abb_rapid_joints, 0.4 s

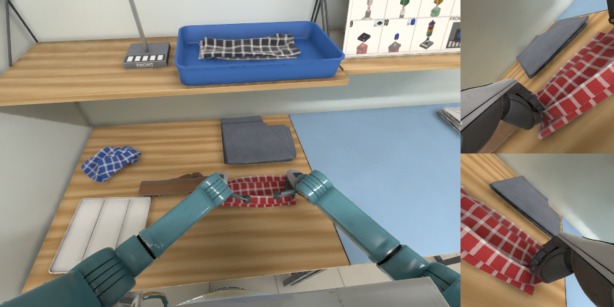R joints 9 27 -29 95 3 -63 46, 437 -248 809, -6 0 -100, 98 -20 -6, 0, tips 15 46 121, 21 54 124, 4 56 124. L joints 27 -1 -53 72 -8 -66 53, 453 -14 811, -6 0 -100, -100 5 6, 0, tips 15 -42 123, 20 -56 125, 5 -54 124. Torso joints 419. Base. Head -6 52. Camera 110 -8 1469, 62 -6 -78, -10 -99 0
T_ROB_R: MoveAbsJ [9.4,26.9,-29.5,95.2,2.7,-63.0,46.1], vmax, fine, tool0;
T_ROB_R: g_MoveTo 0.0;
T_ROB_R: Set_thumb [15.1,45.9,121.3];
T_ROB_R: Set_index [21.0,54.0,123.5];
T_ROB_R: Set_middle [4.1,56.3,123.7];
T_ROB_L: MoveAbsJ [26.9,-0.8,-53.3,72.1,-7.8,-65.7,53.5], vmax, fine, tool0;
T_ROB_L: g_MoveTo 0.0;
T_ROB_L: Set_thumb [14.8,-42.3,123.0];
T_ROB_L: Set_index [20.4,-55.9,125.1];
T_ROB_L: Set_middle [4.7,-53.7,123.9];
Set_torso [419.2];
Set_base [0.0,0.0,0.0];
Set_head [-5.8,51.5];

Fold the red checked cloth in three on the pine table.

T_ROB_R: MoveAbsJ [9.2,26.7,-29.5,94.6,1.8,-61.7,46.5], vmax, fine, tool0;
T_ROB_R: Set_thumb [17.1,56.2,116.9];
T_ROB_R: Set_index [20.8,47.6,121.2];
T_ROB_R: Set_middle [4.4,52.5,122.1];
T_ROB_L: MoveAbsJ [27.0,-1.1,-53.6,71.0,-8.8,-65.0,54.0], vmax, fine, tool0;
T_ROB_L: Set_thumb [16.9,-57.4,116.8];
T_ROB_L: Set_index [19.9,-44.5,120.6];
T_ROB_L: Set_middle [4.9,-50.1,122.1];
Set_base [0.0,-0.1,0.0];
